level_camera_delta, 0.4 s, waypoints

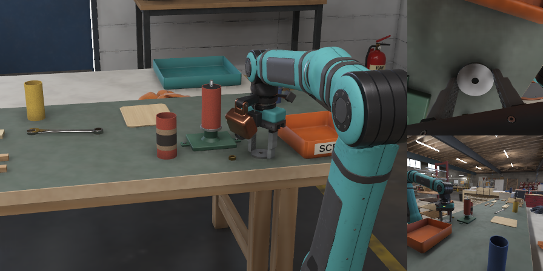R 154 623 1470, 0 100 0, 72 0 -70, 53. Camera 1537, 0 37 93, 100 -1 0

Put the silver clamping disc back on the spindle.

R489435506500500500490
